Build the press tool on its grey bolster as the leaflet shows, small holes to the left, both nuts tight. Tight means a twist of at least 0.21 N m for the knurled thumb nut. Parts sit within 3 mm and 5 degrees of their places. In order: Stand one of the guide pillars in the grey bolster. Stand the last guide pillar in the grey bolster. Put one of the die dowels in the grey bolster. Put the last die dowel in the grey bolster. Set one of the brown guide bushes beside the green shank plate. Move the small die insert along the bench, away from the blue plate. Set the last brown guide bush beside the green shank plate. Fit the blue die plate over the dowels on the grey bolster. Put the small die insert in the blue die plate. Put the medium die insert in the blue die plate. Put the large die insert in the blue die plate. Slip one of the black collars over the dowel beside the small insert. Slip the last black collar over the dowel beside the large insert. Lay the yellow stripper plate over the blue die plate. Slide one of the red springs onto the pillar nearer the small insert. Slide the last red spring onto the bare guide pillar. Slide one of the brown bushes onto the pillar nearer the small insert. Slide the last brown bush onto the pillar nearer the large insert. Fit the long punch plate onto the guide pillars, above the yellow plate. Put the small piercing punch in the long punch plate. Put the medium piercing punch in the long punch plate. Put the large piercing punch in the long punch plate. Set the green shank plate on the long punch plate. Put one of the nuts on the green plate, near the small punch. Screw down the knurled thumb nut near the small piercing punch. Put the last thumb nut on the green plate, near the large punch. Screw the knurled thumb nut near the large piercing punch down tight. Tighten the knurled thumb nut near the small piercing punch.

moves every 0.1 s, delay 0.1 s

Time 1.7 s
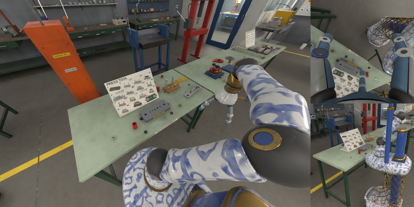C547 R581607338500600500430500429142t500418647i571541647m429541647e550544263 E454546

hold
R500497500
R500490500e500491500
R500484500e500483500
R500483500e501481500
R500489500e501487500
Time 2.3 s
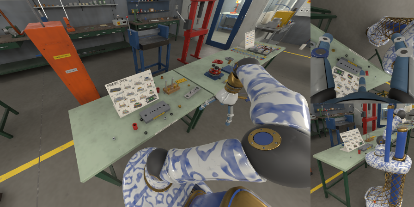C547 R581606338500600500430500429142t500418647i571541647m429541647e550544263 E454546

hold
hold
hold
hold
hold
Re489492505
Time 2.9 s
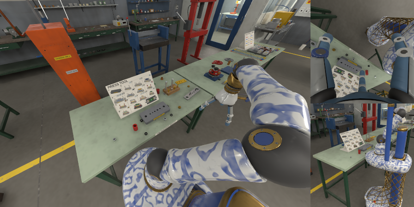C547 R581607338500600500430500429142t500418647i571541647m429541647e550544263 E454546

Re477484511
Re471481515
R499499500e472483517
Re474486517
R500499500
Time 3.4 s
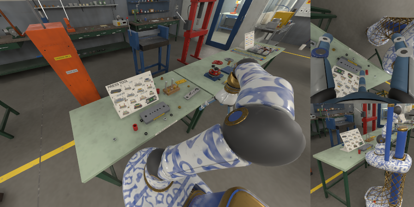C547 R581607338500600500430500429142t500418647i571541647m429541647e539537268 E454546

Re493496505
hold
hold
hold
E502500
E518501
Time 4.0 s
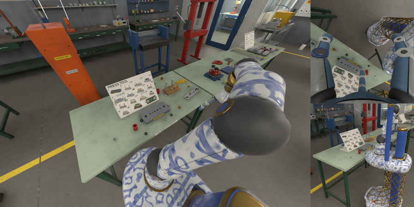C547 R581607338500600500430500429142t500418647i571541647m429541647e535535271 E454546

E547503
E582506
E611508
E626510
E624509
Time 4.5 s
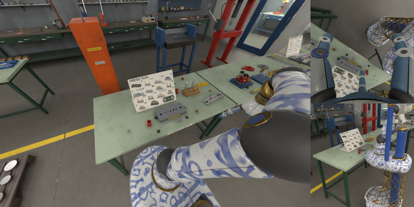C548 R608606311500600500413500450142t500418647i571541647m429541647e546534259 E470548

E604508
E570505
hold
hold
hold
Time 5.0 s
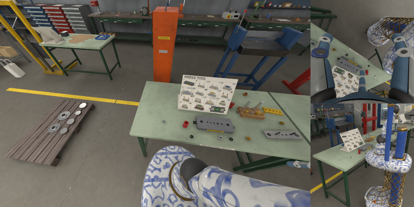C550 R635605248500600500400500498142t500418647i571541647m429541647e555534232 E499550

hold
hold
hold
R497493505t500501500i499500500m501500500e497500499
R493488512500501500500t500507500i494497500m506497500e495500498
R485498525500503500500t500512500i490494500m510494500e492499496
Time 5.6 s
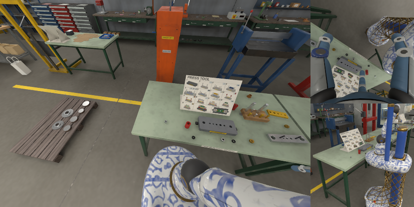C550 R634604246500600500400500500142t500418647i571541647m429541647e554534231 E500550

R478512538500505500500t500511500i490494500m510494500e492499495
R474519545500505500500t500509499i491495499m509495499e491497504
R472521546500505501500t500506500i491495500m509495500e490494515
R472521546501505501500t500505500i491494500m509494500e491492520
R473521546501505500500t500505500i490494500m510494500
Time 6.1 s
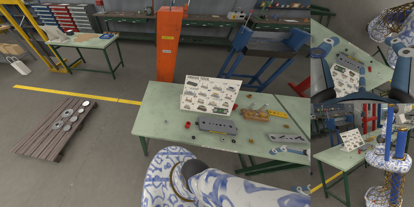C550 R623610265501600499400501508115t500434647i556533647m444533647e550532234 E500550

R473521546501505500500t500507500i490494500m510494500
R472522547501505500500t500508500i490494500m510494500
R473525545501504501500t500508500i490494500m510494500
R475530542501504501500t500508500i490494500m510494500e490494548
R480537535501503500500t500508500i490494500m510494500e480496573
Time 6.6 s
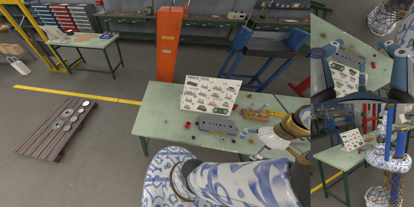C550 R609622289500600499401500517086t500444647i542524647m458524647e547528247 E500550

R486542526501503500500t500509500i489494500m511494500e480503580
R494538514t500510500i489494500m511494500e491508561
R500530504t500512500i489494500m511494500e500508537
R501515500t500512500i490495500m510495500e502504516
R500505500501500499500t500512500i495497500m505497500
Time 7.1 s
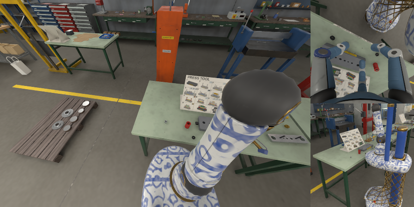C550 R602641300499600499402499521053t500458647i527515647m473515647e540530280 E500550

Rt500513500i496498500m504498500
Rt500504500i498498499m502498499
R501499500t500506498i489494496m511494496
Rt500503500i499500500m501500500
Rt500506498i495497498m505497498 B500496499
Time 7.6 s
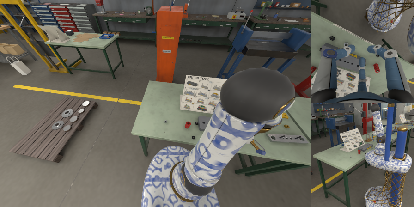C550 R602642300500600500402500521032t500472646i519511646m481511646e541530281 E500550

Rt500512496i489494494m511494494 B501489497
Rt500499501i503501501m497501501 B501481495
Rt500498502i507504503m493504503 B502474492
B502467490
B502461489
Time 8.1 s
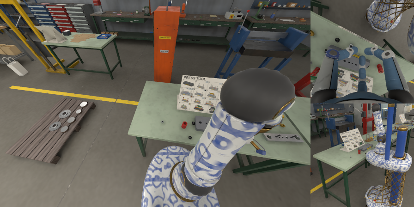C550 R602642300500600500402500521023t500477646i515509645m485509645e541530281 E500550

B502455487
B503451486
B503447485
B503444484
B503442483
